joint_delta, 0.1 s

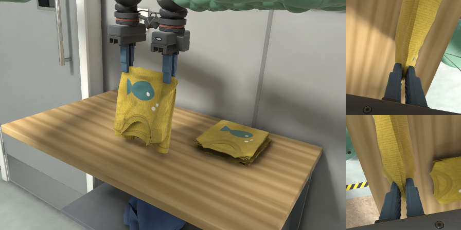R joints 90 51 -97 119 86 -84 -23, 668 -194 1058, -1 1 -100, 100 3 -1, 9. L joints 99 24 -107 110 93 -75 -4, 668 -49 1060, -1 1 -100, -100 -2 1, 8. Torso joints 783. Base. Camera -14 -658 1283, 78 51 -37, 56 -82 5

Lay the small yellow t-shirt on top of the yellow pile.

R509537496494502497457499 L495456513464507494512499 T496 B500500500
